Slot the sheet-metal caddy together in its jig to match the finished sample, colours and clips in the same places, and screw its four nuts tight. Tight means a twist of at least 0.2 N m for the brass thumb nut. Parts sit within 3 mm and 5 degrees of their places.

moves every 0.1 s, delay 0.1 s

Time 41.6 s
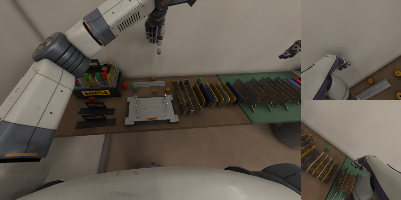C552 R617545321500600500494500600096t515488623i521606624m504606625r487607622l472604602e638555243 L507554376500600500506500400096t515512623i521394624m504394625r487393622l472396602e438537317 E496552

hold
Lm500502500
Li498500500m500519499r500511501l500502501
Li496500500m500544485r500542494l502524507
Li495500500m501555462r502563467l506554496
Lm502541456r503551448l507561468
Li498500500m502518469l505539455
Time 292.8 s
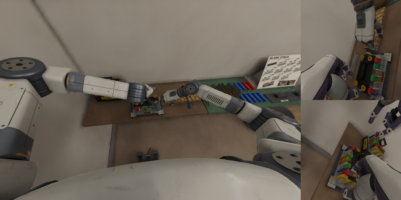C553 R526645352498599515400498504019t515523624i516571625m506543574r490540566l479539559e613591289 L488622343474595519444501417021t515478624i515429626m507456574r490460566l478461559e407551309 E493553

R469499548493502500500 L477546524507515507500e488519493
R470501546493502501500 L478546524508515507500e492520494
R471507543494503501500 L478545524508514506500e493520494
R476515537495503500500 L480543521508514506500
R486521523497502500500 L484535516506511504500
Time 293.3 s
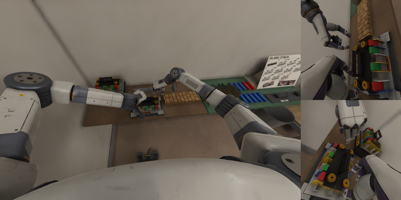C554 R510647375498600502400497509019t515523624i516571625m506543574r490540566l479539559e587594309 L476646356469587538424502435021t515478624i515429626m507456574r490460566l478461559e402561306 E493553

R495524509 L490526510504508502500
R501517501 L496514505503504501500
hold
hold
hold
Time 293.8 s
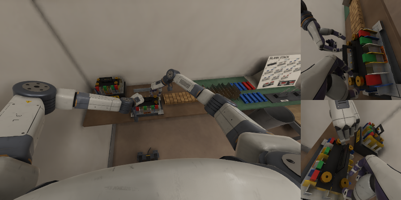C553 R508655379497600500401497510019t515523624i516571625m506543574r490540566l479539559e576596312 L473655360470584546418502443021t515478624i515429626m507456574r490460566l478461559e401569304 E493553

hold
hold
R500504500 L500504501
R500509499 L500509501
R500512499 L500512500
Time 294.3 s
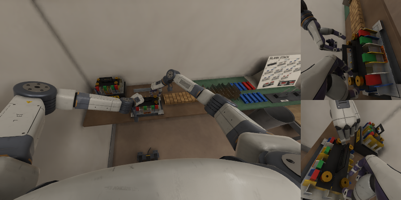C553 R508656379498600500401498510019t515523624i516571625m506543574r490540566l479539559e576596312 L473656361470584546418503443021t515478624i515429626m507456574r490460566l478461559e401569304 E493553

R500511500t500501500 L499511500t500498500i500502500
R500509500t500505499i500495499m500500499r500500499 L499509500t500494499i500506499m500500498r500500499l501500499
R500506499t500504500i500496500m500501500r500500501 L500505501t500495500i500505500m499500500r500500501l501500500
Rt500504500i500496500 L501502500t500496500i500505500
R500500500i500497501m500500501r500500501 Li500499500m500500501r500500501l500500501
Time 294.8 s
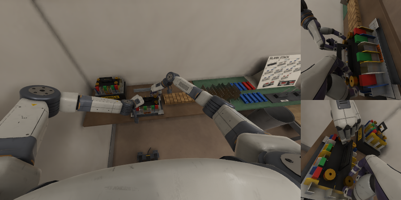C554 R508661379498600500401498510014t515526624i516568625m507544574r490540566l479539559e575598311 L473661361470584546418503443014t515473624i515433625m506456574r490460566l479461559e402573303 E493553

Rt500503500i500496500 Lt500497501
Rt500503500i500495500 Lt500498500i500504499r500500499
Rt499499500i499498499 Lt501493498i501510498m500500498r500499498l500500498
Rt500504499i500494498m500500499r500500499 Lt501491497i501513497m500500497r500500497
Rt500509498i501490497m500500497r500500497l500500498 Lt501491497m500500497r500500497l501500497
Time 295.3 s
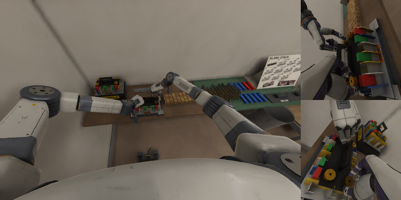C553 R508660379498600500401498510012t515527624i515565626m507543575r490540566l479539559e575598311 L473661361470584546418503443011t515472624i516435625m506456573r490460565l479461559e402573303 E493553

R500500500500501500500t501513497i502487497l501500497 Lt501490497m500500497r500500497
R500500500500508500500m500500497r500500497 L500500500500499500500m500500497r500500497l501499497
R501500500500517500500t501513497m500500497r500500497l501501497 L500500500500501500500t501489497i502511497m500500497r500500497
R501501499500529500500i502488496m500500497r500500497 L499500499500517500500i502512497m500500497r500500497l500500498e492488499
R500501499500539500500m500500497r500500497l500500498e515521478 L497500499500534500500m500500497r500500497l500500498
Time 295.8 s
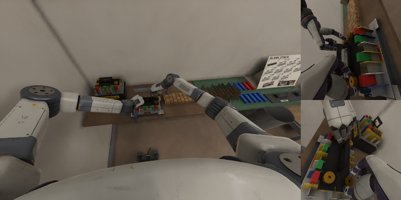C553 R508660379498600501404498527009t515529624i515564626m507544570r490540562l479540556e577599310 L473661361472584547417503445011t515472624i515436625m507456568r490460561l479460555e402573303 E493553

R500501499500545500500i502487496m500500497r500500497l500500498e503533470 L495500499500544500500t501488497m500500497l500500498
R500500500500546500500 L495500499500546500500t500488497m500500497r500499498l500499498
R500500500500547500500m500500497r500501497l500501498e486527478 L495500500499547500500
R500500500500549500500 L495500501499548500500m500499498r499499499l500499499
R500500500501549500500m500500497l500501498 L495500502499548500500
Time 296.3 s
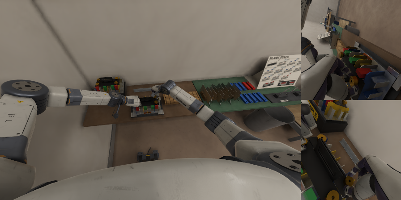C553 R508660379499600501453498588009t514529624i516564626m507544566r490541558l479541552e579612298 L472661361513584553402502521010t516471624i515436625m507456564r491459558l479459552e396566302 E493553

R500500500501546500500t502510498i501488497r500501499 L495500502500546500500t499491498i501511497
R500500500500518499500t501504499i501495499m500501500l501500500 L497500501500518500500t500496499i501505499
R500501500500481499500t499500500i500501500m500500502r500500501l500499501 L501501499500480500500t500501500i501500500m500501501r501500500
R500500499500458499500t500498500i500503500 L504500498500457500500t500503500i500498500
R500500499500452499500t499497500i500505500l500500501 L505500498500452500500t500504500i500498500
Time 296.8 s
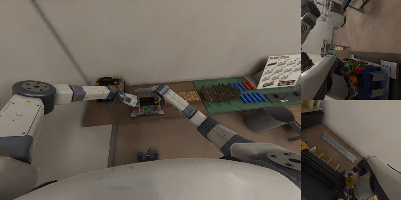C553 R508661379499600503476497597012t515528625i516565626m507544565r490541557l478541552e571618294 L472661361526584548410503543012t515472624i515434626m507456564r490459557l479459552e400568304 E493553

R500501500499453500500 L505500500500453500500t501502500
R501501501499454500500 L505500501500454500500
R501500502499455501500m500500503r500500502l500500502 L504500500500455500500i500499500m500500503r500501502l500501502e509511503
R501499501500455501500t501499500m500500506r500498503e493478524 L504499500500455500500t500501500m500500506r499501502l500501503e515519504
R500499500500454501500t501507500i499494500m499500508r500499508l501498507 L504500501500454500500t499496501i500506500m500500510r499501508l500502508e523523507
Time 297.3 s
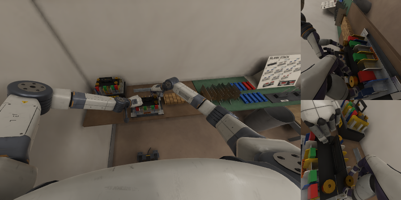C554 R508661379499600501412499548016t514525625i516569626m507544567r490541559l478541553e580606303 L472661361482584551407503464016t516475624i515432626m507456566r491460558l479460553e398567302 E493553

R499499501500453500500t501506500 L504500502500453500500r499500507e533525510
R498499501499469501500t500506500i499499500 L503500501500469501500t499496500i500507499
R499500500499505501500t500502499i501495499 L500500499501505501500t500497499
R500500499500535500500t500508498i501491498m500500499r500501499l500500499 L497500497501534500500t501492498i501508498m500500499r500500499l501499499e474483492
R499499497500546500500t501512496i502486496m500500497r500500497l500500497e529520474 L496499496500545500500t502486496i502511497m500500497r500500497l501500497
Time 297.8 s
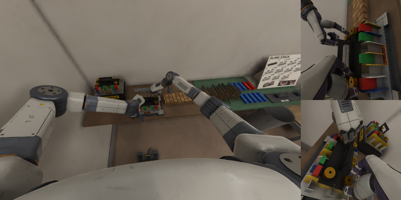C554 R508661379498600500401498514011t515529625i515567626m506544574r490540566l479539560e572600310 L472661360465584542425502433012t515474625i515437626m507456574r490460566l478461560e406575304 E493553

R498499497500546501500t503513496i502485495l501500497e512528470 L495499497500546500500t501485496i502513496l501500497
R499499499500546501500t504513496i502485495m500500497r500500497e501530471 L495500498500547500500i502515495m500500497r500500497l501500497
R499499499500547500500t505513497m500500497r500500497l501501497 L495499499500548500500m500500497r500500497l501500497
R498498498501547500500t505513497i502486496m500500497 L495499500500548500500m500500497
R498498499501549500500m500500497r500500497l500500498 L494499500499548500500i502514496m500500497r500499497l500500498
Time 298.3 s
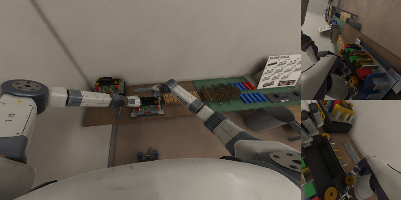C554 R508661379499600501444499583009t513530624i515565625m506544570r491540562l480539555e578612298 L472661361507584555401502510010t516472624i515437626m507456570r490460561l479461555e396566302 E493553

R498499499501549500500m500500497r500500497l500500498 L494500501499549500500
R498498499501538500500t503509498i501491498m500500499r500500499 L495499501499537500500t500491498i502510497r500500499l500500499
R498498499501503500500t500502500i500498500m500500501r500500501l500500501 L499499500499502500500t500498500i500503500m500500501r500501501l501500500
R498499500501470500500t500499500i500502500m500500502 L502500498500470500500t500502500i500499500l501500501
R499499500501455500500t500497500i500503500 L504499497500454500500t501504500i500497500
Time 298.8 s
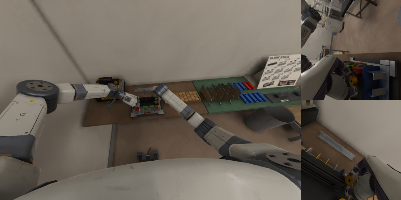C554 R508661378499600502485498599011t513529624i515566626m506544568r491540560l479539554e567620292 L472661361530584545415502552011t515472624i515435626m507456568r490460560l479461554e402569304 E493553

R499499500500453500500t500497499i500503499 L505499498500452500500t501505500i500497499
R501500501499453500500 L505499501501453500500
R502501502499453500500t501498500i500501500m500500502r500500502l500500502 L505501501500453500500t500501500
R501500502500454500500m500499503l500500503 L505501501500453500500i500498500m500500501r500500501l500500501
R500499501500454501500t502504500i500496500m500500505r499500505l500500504 L504500501500453500500t499494500i500505500m499501506r500499506l500500505
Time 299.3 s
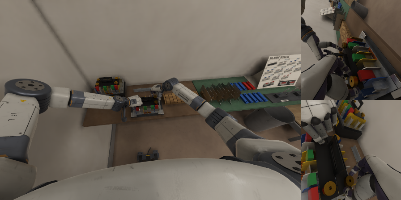C554 R508661378499600501416499554016t513525624i515570625m506544570r491540562l479539556e579609301 L472661361486584552404502471018t516476624i515432625m507456569r490460560l479461555e398566303 E493553

R499499500499453501500t501504500i500495500m500500504 L504499501501452500500i500505500
R499499500499458501500t501504500i500495500l500500502 L503500501501458500500t499495500i500505500
R499499500500490501500t500503501i500500499 L501500500500491501500t500498499
R500500500500525500500t500503500i501496499 L499500498500525501500t502493498i501507498m500499499r500500499l500500499e482487495
R501500499500544499500t500508498i501492498m500500498r500501498l500500498 L497499497501543500500t503488497i502511497m500500497r500500497l500500497
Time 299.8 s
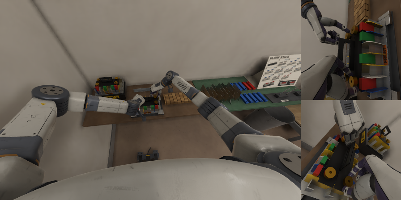C554 R508661378498600500400498508012t515528625i515566625m506543574r490540566l479539560e570601310 L472661361463584539430502429012t514473624i515435626m506457574r490459566l479461560e407575305 E493553

R499499498500546500500t502511496i502487497m500500497r500500497l501500497e522520474 L497499496500547500500t502486496i502512496
R499500499501546501500m500500497 L497500497500546500500t501487497i502513496m500500497r500500497l501500497
R500500499501546500500t503512497i502487497m500500497r500500497l501501497 L497500498499546499500m500500497r500500497l501499497
R500499499501547500500m500500497r500500497 L496499498499548499500m500500497
R499499499501548500500m500500497l500500498 L495499499499548500500m500500497r500500497l500500498
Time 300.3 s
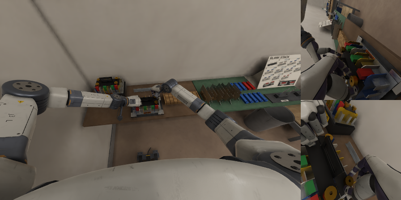C554 R508661378499600501439498579009t514529624i516564625m506544570r490540562l479540556e579610299 L472661361504584555400502504010t515471624i515436625m506457570r490460561l479460555e396566302 E493553

R499499499501548500500t503512497i501487496m500500497r500500497l500500498 L495500499499548500500m500500497l500500498
R499499500500546499500t503510498i501489497 L495500500499546500500t501490498i502511497
R499499500500518499500t501504499i500495499m499500500r500501500l500501500 L497499498499517500500t501496499i501505499m500500501l500499500
R499499499500481499500t500499500i501501500m500500502r500500502l500500501 L500499497499480500500t500501500i500499500r500500501l500500501
R500499499501458499500t500498500i500504500 L503499496500457500500t500503500i500498500
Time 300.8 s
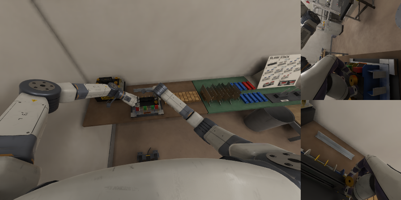C554 R508661378499600502491498600011t515528624i515564626m506544567r490540560l478540554e567619292 L472661361533584543418502557010t515471624i515434626m506457567r490460559l479460553e404569305 E493553

R500500499500452500500t500497500i501505500 L505499496500451500500t501504500i500497500
R501500500500452500500 L505499498500451499500r500500501
R502500502500453500500l501500501 L505500500500452499500m500500501r500500502l501500502
R501501502500453500500i499501500m500500503r500500502l500500502 L505500500500453500500t500501500m500500502l500500502
R500500502500453501500i499500500m500500504r500500503 L505499500500454500500m500499503r500500502e518514507
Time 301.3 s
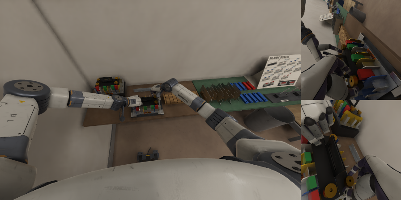C553 R508661379499600501420499560016t515525624i517569626m507544569r490540561l479540555e580609300 L472661361490584553402503478016t515475624i515431626m506457569r491460561l479460555e397566302 E493553

R499499500500465501500m500500504r500501503l500500502 L503499498500466500500m500500502r500500502l500500502e517514506
R499498500500483501500r500500502 L501499497500483500500m500500502
Rr500500502l500500502 Lm500500502r500500502l500500502
Rm500500501 Lm500500502r500500502l500500502
Rt500501500i499498500l501499502 Lt500499500i500503499m500500502r499500502l500501502
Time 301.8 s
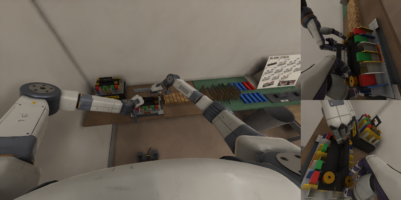C553 R508660379498600501403497524016t515525624i516569626m507543573r490540565l478540558e576603307 L472661361471584546418502443017t515475624i515431626m506457572r491460564l479460558e403571304 E493553

R500501500499488500500t500505500i499495500 L502501501500487500500t500496500i500507499
R501501500499469499500i500494500 L503501503500468500500i500506500r500500501e527516508
R500500501500480500500t500505500i500494500 L502500502500478500500t500496500
R500500501500514500500t500502499i500496499 L499500500500512500500t500499500i500501500
R501501499500539499500t501508498i501493498m500500499r500500499l500500499 L496500498500538500500t501494498i500504498r500500499e472481492
